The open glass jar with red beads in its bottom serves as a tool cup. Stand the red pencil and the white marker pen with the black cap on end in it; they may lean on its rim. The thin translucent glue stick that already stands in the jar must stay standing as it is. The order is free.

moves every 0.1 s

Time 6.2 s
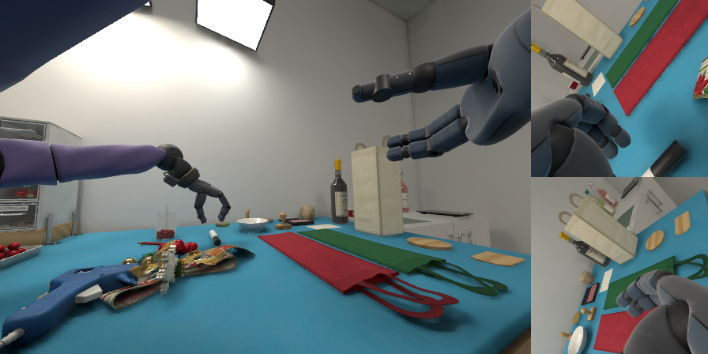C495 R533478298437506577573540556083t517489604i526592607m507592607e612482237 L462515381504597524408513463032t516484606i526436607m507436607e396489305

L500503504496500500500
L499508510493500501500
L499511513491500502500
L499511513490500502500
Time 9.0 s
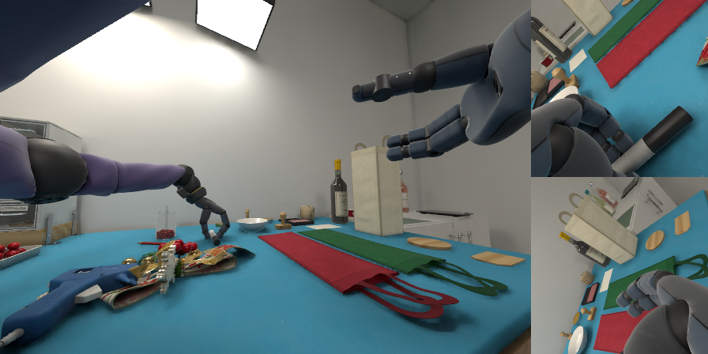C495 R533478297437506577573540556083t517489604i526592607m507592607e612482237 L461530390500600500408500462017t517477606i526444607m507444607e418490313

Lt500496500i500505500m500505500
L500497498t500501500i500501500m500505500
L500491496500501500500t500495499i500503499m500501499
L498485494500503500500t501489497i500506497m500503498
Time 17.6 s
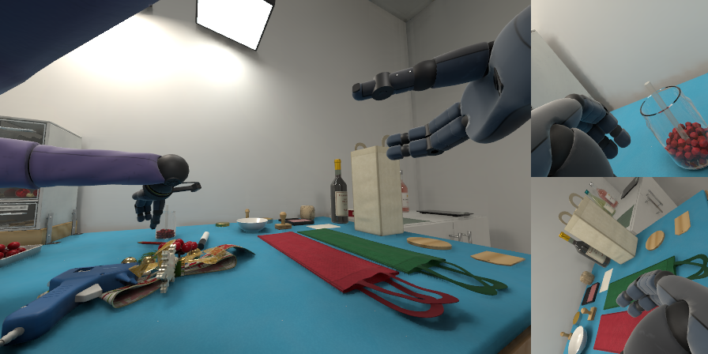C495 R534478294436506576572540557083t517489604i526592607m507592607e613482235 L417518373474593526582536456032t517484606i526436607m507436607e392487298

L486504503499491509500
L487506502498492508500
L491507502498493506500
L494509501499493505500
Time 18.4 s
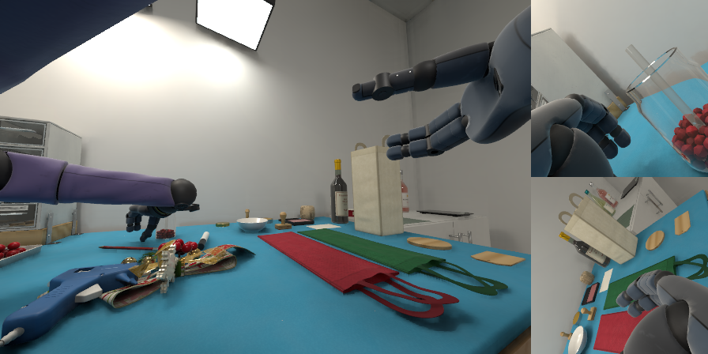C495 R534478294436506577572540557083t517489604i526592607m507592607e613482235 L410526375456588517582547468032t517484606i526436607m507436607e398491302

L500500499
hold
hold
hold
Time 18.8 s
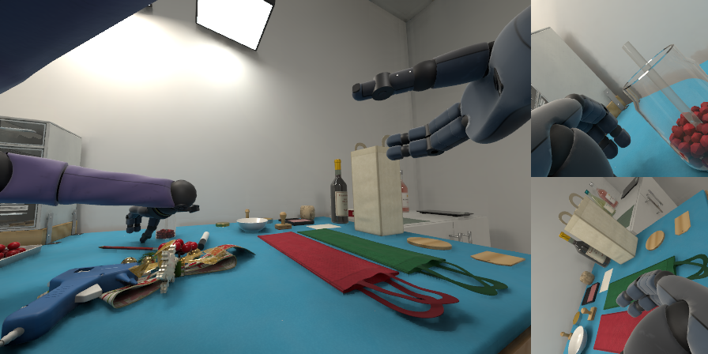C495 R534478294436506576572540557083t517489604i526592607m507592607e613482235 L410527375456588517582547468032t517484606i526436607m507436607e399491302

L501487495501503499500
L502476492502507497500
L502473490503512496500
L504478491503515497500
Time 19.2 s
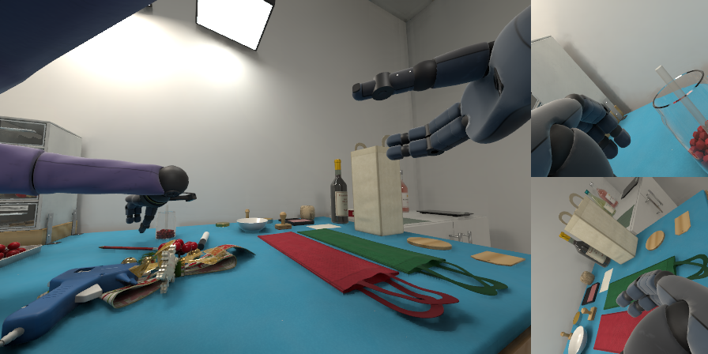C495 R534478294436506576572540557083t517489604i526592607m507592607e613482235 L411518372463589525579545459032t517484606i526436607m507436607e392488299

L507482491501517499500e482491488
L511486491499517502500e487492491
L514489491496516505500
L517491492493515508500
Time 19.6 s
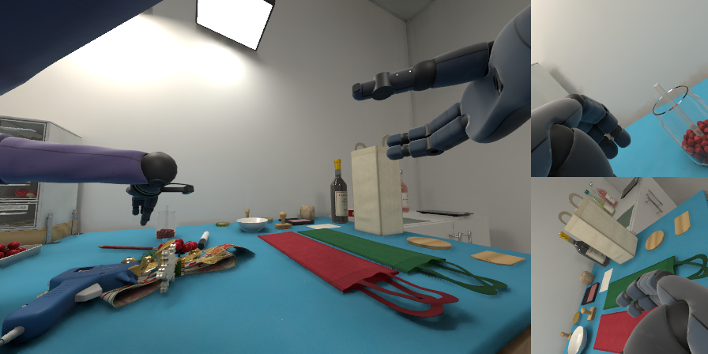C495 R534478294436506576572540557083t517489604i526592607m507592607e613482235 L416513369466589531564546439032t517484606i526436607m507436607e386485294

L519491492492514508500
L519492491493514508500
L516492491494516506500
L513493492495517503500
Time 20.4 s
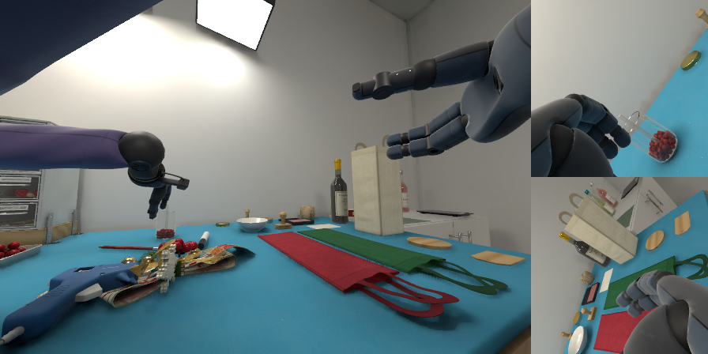C495 R534478294436506576572540557083t517489604i526592607m507592607e613482235 L429508364469588535519542411032t517484606i526436607m507436607e380483289

L511496496496517502500
L511497497496517502500
L511498499496518502500e496496495
L510500501496518502500
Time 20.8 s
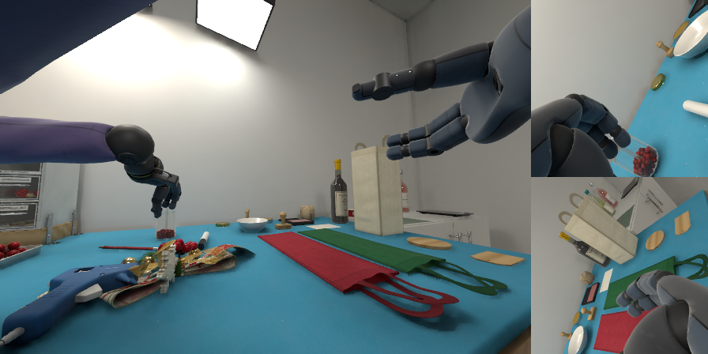C495 R534478294436506576572540557083t517489604i526592607m507592607e613482235 L434508364476590537493537407032t517484606i526436607m507436607e377482286

L509501502496518502500
L510503503496518502500
L510502504496518502500
L510502504496518502500
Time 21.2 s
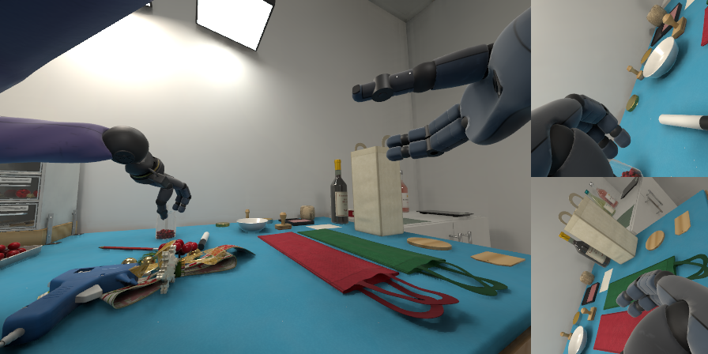C495 R533481300436506576572540557083t517489604i526592607m507592607e613485240 L437512371483591537467531411032t517484606i526436607m507436607e375484289

L510502504496518502500
L510503503496518502500
L510503503497518502500
L510502504497518502500
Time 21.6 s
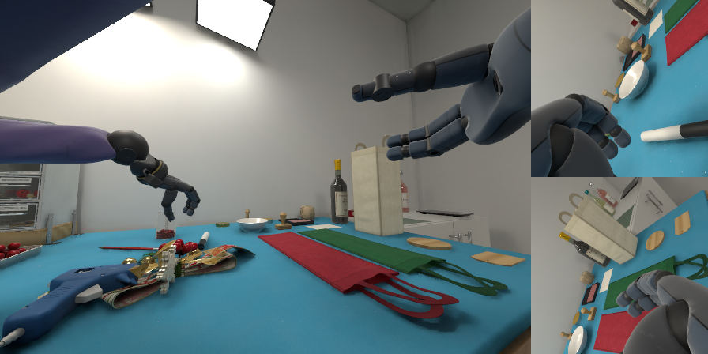C495 R533481300436506576572540557083t517489604i526592607m507592607e613485240 L441513373489592537446525420032t517484606i526436607m507436607e375485289

L510502504496518503500
L510502504496518503500
L510502504496518502500
L510502504496518502500e511497511
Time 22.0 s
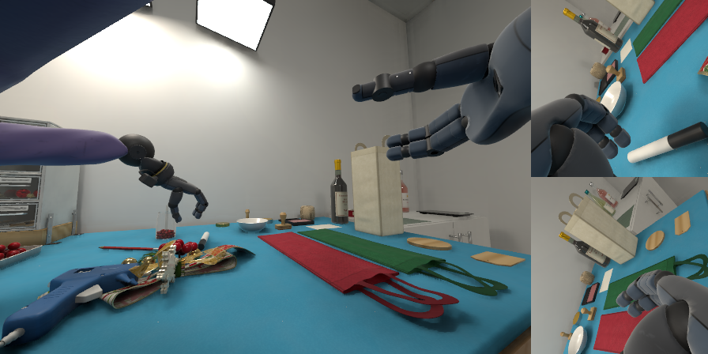C495 R533481300436506576572540557083t517489604i526592607m507592607e613485240 L446515375496594533424518438032t517484606i526436607m507436607e378484293

L510502504497518502500
L510501504497518502500
L509502503496517503500
L509502503497516503500
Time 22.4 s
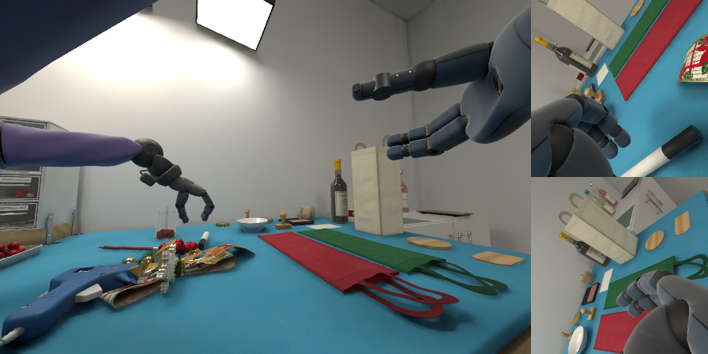C495 R534478294436506577572540557083t517489604i526592607m507592607e613482235 L451514372500596528409512459032t517484606i526436607m507436607e385481293

L509501503497515502500
L508500502498513501500
L506501502498511501500
L505500502498509501500
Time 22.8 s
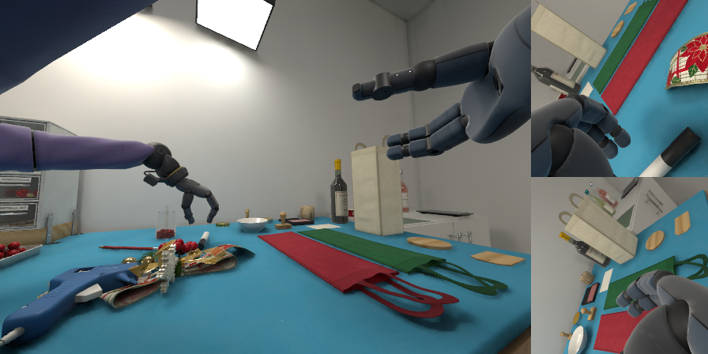C495 R534478294436506577572540557083t517489604i526592607m507592607e613482235 L454515374503597525404510475032t517484606i526436607m507436607e391482298

L503499500499506501500
hold
hold
hold
L501505503495499501500
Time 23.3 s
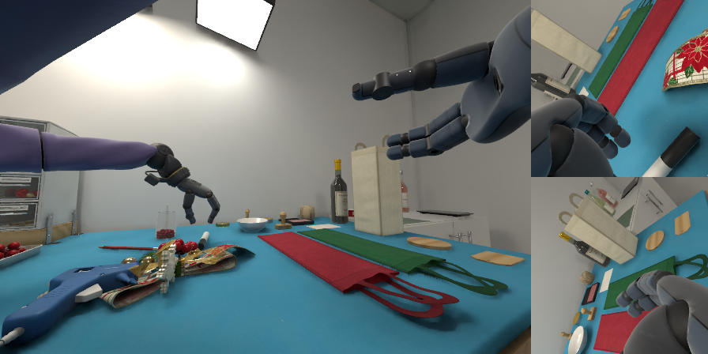C495 R534478294436506576572540557083t517489604i526592607m507592607e613482235 L455515374504597524402509480032t517484606i526436607m507436607e393482299

L501511507490499502500
L502514508488500502500
L501513507488500502500
L501514504490500502500
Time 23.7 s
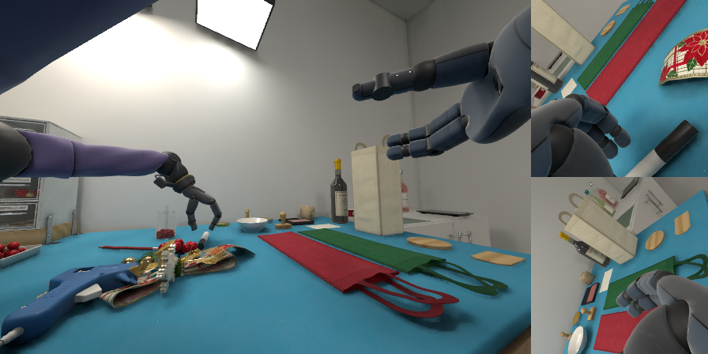C495 R534478294436506577572540557083t517489604i526592607m507592607e613482235 L455522377501600507402503479032t517484606i526436607m507436607e403484305

L501516503493500501500
L500516502496499501500
L500514500
L500507498500500500500
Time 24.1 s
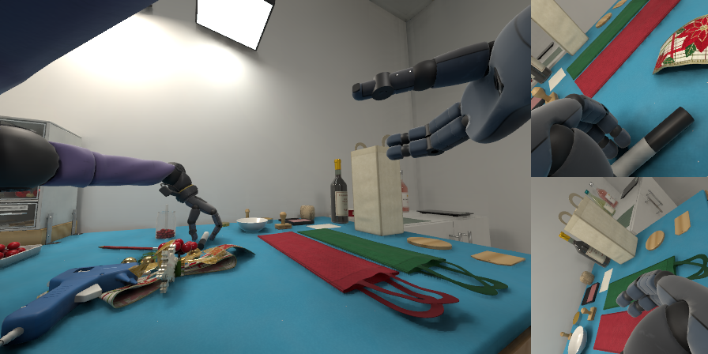C495 R534478294436506577572540557083t517489604i526592607m507592607e613482235 L455529378500600500402500478032t517484606i526436607m507436607e409486307

hold
hold
hold
L500498499t500494500i500505500m500505500
hold
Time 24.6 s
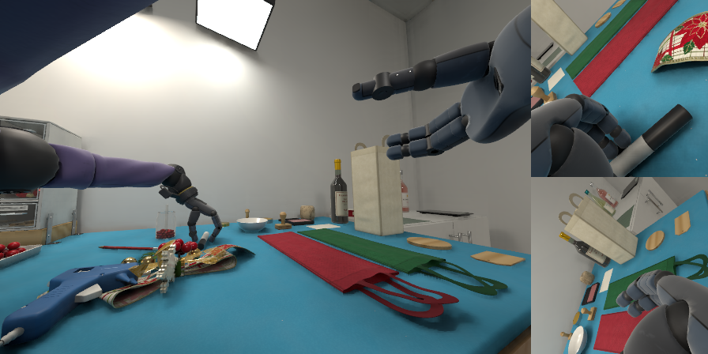C495 R534478294436506576572540557083t517489604i526592607m507592607e613482235 L455530379500600500402500478028t517481606i526438606m507438606e409487307

Li500505500m500505500
L500498499t500495500i500505500m500505500
Lt500496500i500505500m500505500
Li500505500m500505500
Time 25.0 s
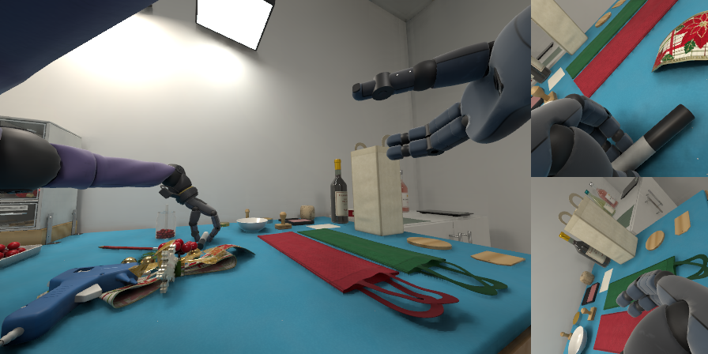C495 R534478294436506577572540557083t517489604i526592607m507592607e613482235 L455529379500600500402500478016t517476606i526444607m507444607e409487307

Lt500496500i500505500m500505500
L500496498t500498500i500501500m500501500
L499489497t500492498i500504498m500502499e502493501
L496483495500501500500t501486495i500507496m500503498
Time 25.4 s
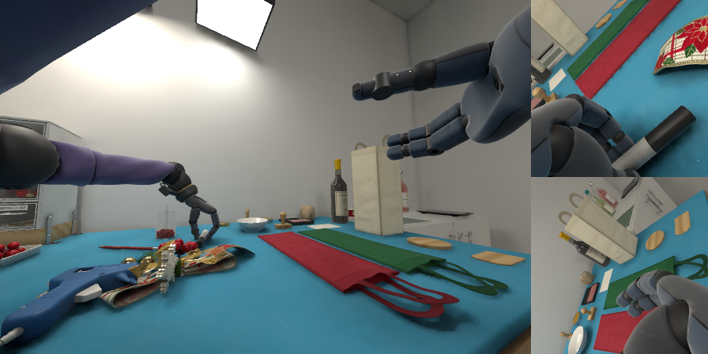C495 R534478294436506576572540557083t517489604i526592607m507592607e613482235 L455527378500600500402500478014t517475606i526445607m507445607e409485307

L489483490500504500500t501485495i500509496m500505498
L482489484500507500500t501485495i500511496m500506498
L478493482500508500500t501486496
L479497482500507500500
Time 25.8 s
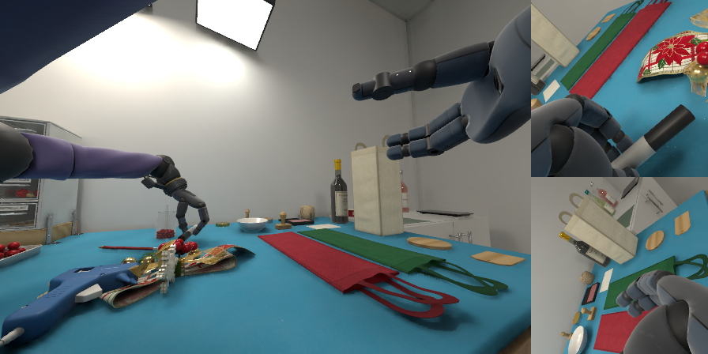C495 R534478294436506576572540557083t517489604i526592607m507592607e613482235 L447523373500600500401500488013t517474605i526446606m507446606e402484304

L482498484500506500500
L485498487500506500500
L491498492
hold
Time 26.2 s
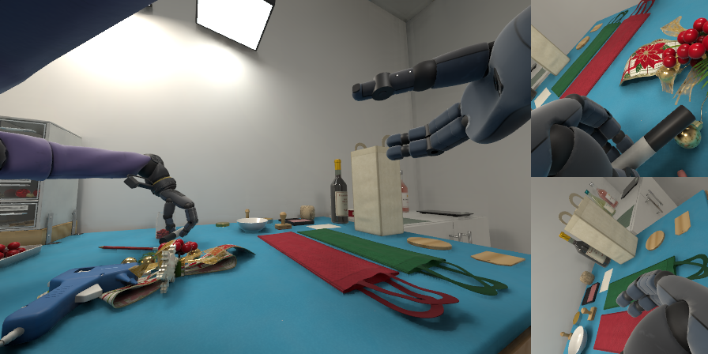C495 R534478294436506576572540557083t517489604i526592607m507592607e614482235 L442523369500600500400500494013t517474605i526446606m507446606e396484301

hold
hold
L504499502500494500500
L506500505500488500500
L506505505500488500500
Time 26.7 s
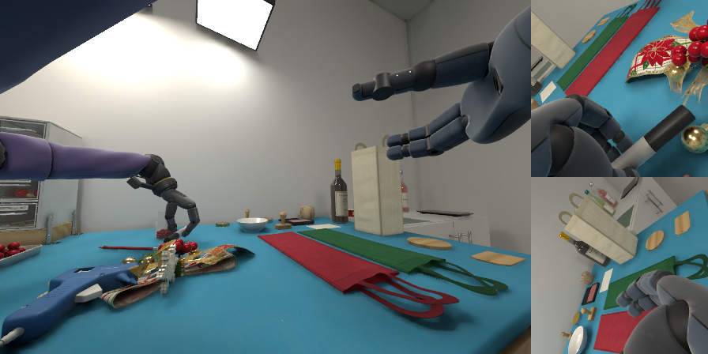C495 R534478294436506577572540557083t517489604i526592607m507592607e613482235 L443523370500600500401500488013t517474605i526446606m507446606e395485301

L505509503500492500500
L502512501500496500500
L501511499
L500506498e502500501
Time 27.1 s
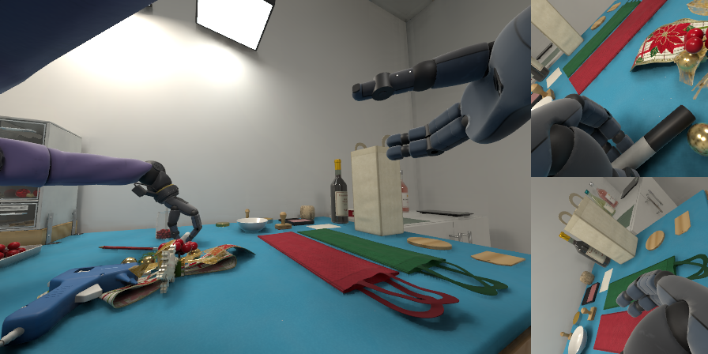C495 R534478294436506576572540557083t517489604i526592607m507592607e613482235 L444529371500600499402500478013t517474605i526446606m507446606e395487301

hold
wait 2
Lt501493498i500505498m500503499
Lt499500500i500501500m500501500
Lt500502500i500498500m500498500
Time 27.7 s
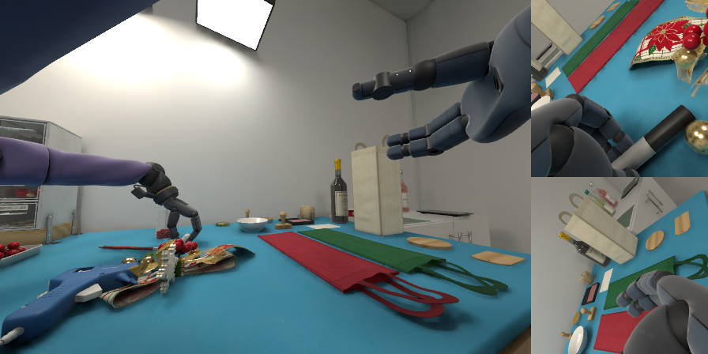C495 R534478294436506576572540557083t517489604i526592607m507592607e613482235 L444529371500600500402500478014t517475605i526446607m507446607e395486300

Lt500504500i500495500m500495500
Lt500508500i500490500m500490500
L501498499t500508500
Lt500505500i500495500m500495500
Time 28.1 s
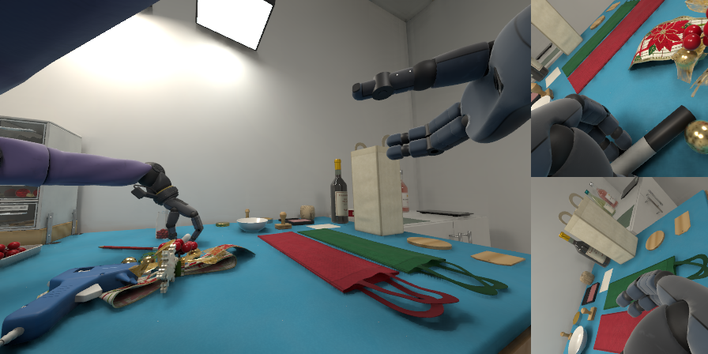C495 R534478294436506576572540557083t517489604i526592607m507592607e613482235 L444529371500600500402500478026t517480606i526439607m507439607e395486300

hold
hold
hold
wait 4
L499491498
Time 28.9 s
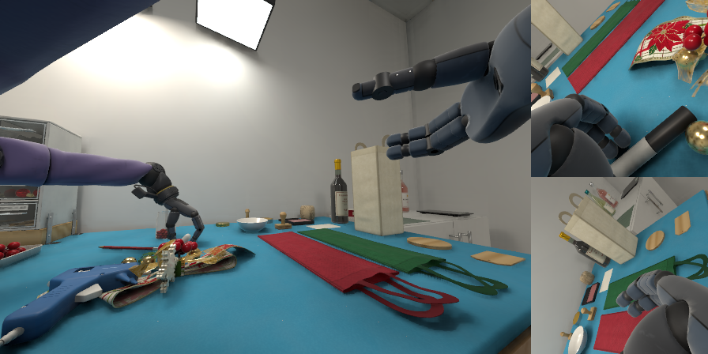C495 R534478294436506576572540557083t517489604i526592607m507592607e613482235 L444529371500600500402500478032t517484606i526436607m507436607e395486301

L497478498
L487470497501500499500
L473473494501499497500
L460481491501499495500
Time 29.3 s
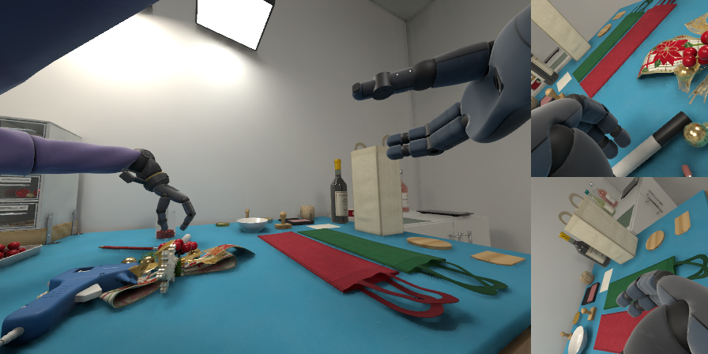C495 R534478294436506576572540557083t517489604i526592607m507592607e613482235 L438520370502600501403502478032t517484606i526436607m507436607e391483298

L454489490501499494500
L451493490501499493500
L451494490501500493500
L453494491502500494500
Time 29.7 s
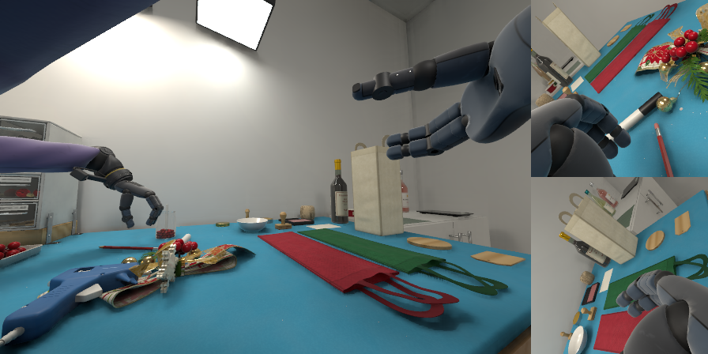C495 R534478294436506576572540557083t517489604i526592607m507592607e614482235 L417516366512599502403512477032t517484606i526436607m507436607e382484291

L456494491501499495500
L460495491501499495500
L465495492501499495500
L468495493501500496500e502496502
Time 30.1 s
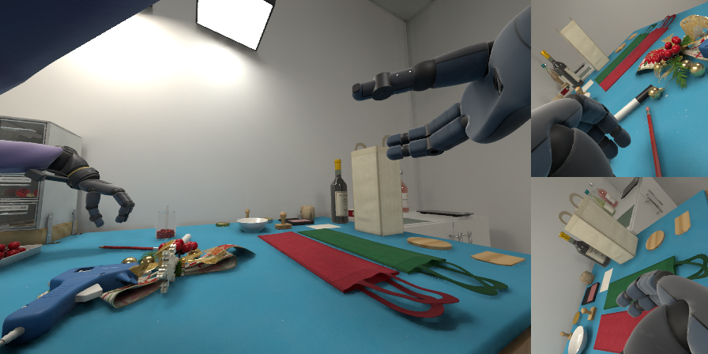C495 R534478294436506576572540557083t517489604i526592607m507592607e614482235 L399515363520598505405521476032t517484606i526436607m507436607e379484287

L472495494501500497500
L481495495501500498500
L492498496500500499500
L499499498
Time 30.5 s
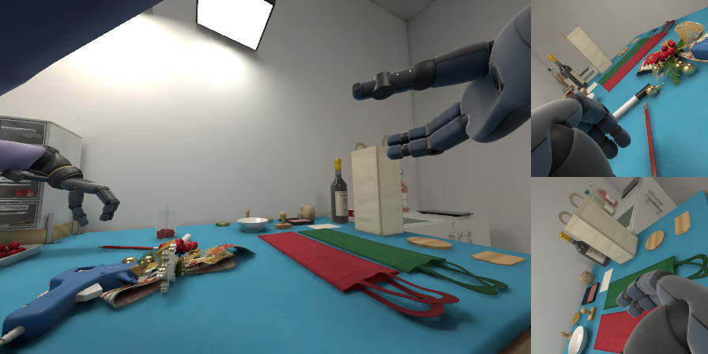C495 R534478294436506576572540557083t517489604i526592607m507592607e614482235 L391514362524597506406525476032t517484606i526436607m507436607e379483288

hold
hold
L506502500501499495500
L511507501503498490500
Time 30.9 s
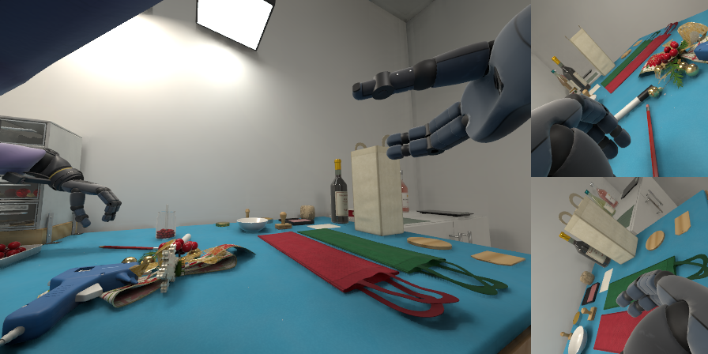C495 R534478294436506576572540557083t517489604i526592607m507592607e614482235 L392515362529596507407529476032t517484606i526436607m507436607e379483288

L512510501503498489500
L512510501503498489500
L512512501503499490500
L509514500502499492500
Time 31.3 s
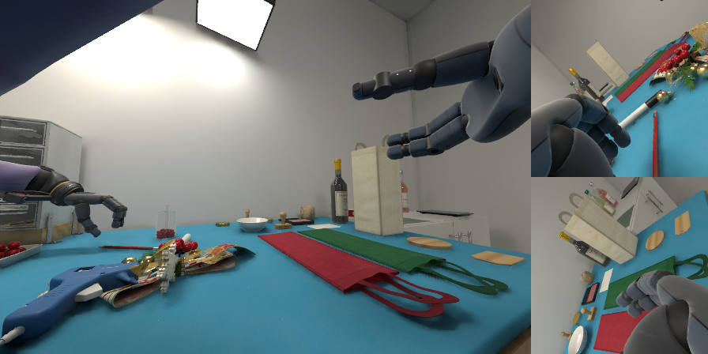C495 R534478294436506576572540557083t517489604i526592607m507592607e614482235 L397521364542590512414544475032t517484606i526436607m507436607e378488286

L506514500
L503512499501500498500
L501508498e505509503
L500503498e504508502
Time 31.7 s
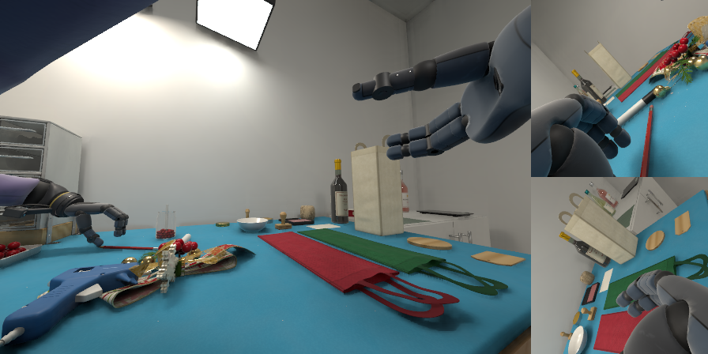C495 R534478294436506576572540557083t517489604i526592607m507592607e614482235 L398526364545588513415547476032t517484606i526436607m507436607e379492287

L501501498
hold
hold
hold
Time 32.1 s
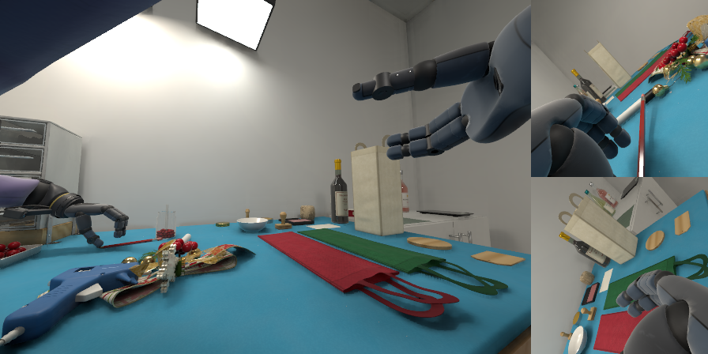C495 R534478294436506577572540557083t517489604i526592607m507592607e614482235 L398526364545588513415547476032t517484606i526436607m507436607e379492287

hold
hold
hold
L504498498
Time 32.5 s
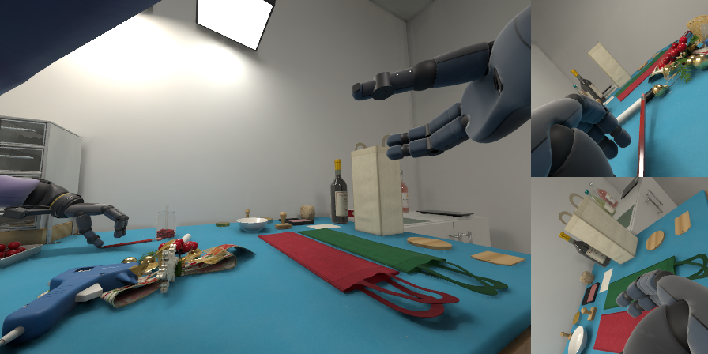C495 R534478294436506576572540557083t517489604i526592607m507592607e614482235 L398526364545588513415547476032t517484606i526436607m507436607e379492287

L508499497
L510499497
L512498497
L515498497t501500500
